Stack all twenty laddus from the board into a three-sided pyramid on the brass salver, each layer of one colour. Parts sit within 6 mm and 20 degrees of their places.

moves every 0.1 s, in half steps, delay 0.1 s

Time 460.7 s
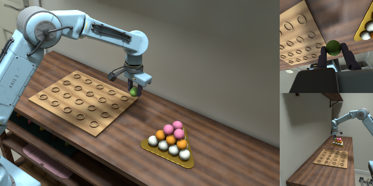C535 R507654464500600500577500436035e441576423

R577490427500492500500
R579492427500492500500
R578492428499492499500
R577492427499494499500
R565492437501494499500
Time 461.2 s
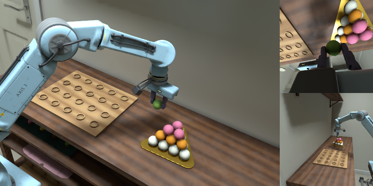C535 R529652444500600500582500442035e454580415

R554494446501492499500
R540496461500492500500
R528498475
R513498488500498500500
hold
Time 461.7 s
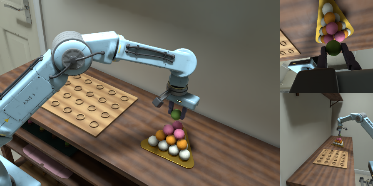C535 R542650431500600500585500447035e464585409

hold
hold
R500520500
R501538499
R501540499
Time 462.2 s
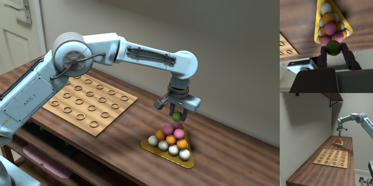C535 R542653430500600500585500448035e464585409

R500530500
R500522500
R501514501
R500506500
R500504500500500500513
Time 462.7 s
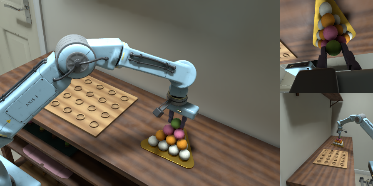C535 R542660430500600500585500448035e466587410

hold
hold
hold
hold
hold
R497482500
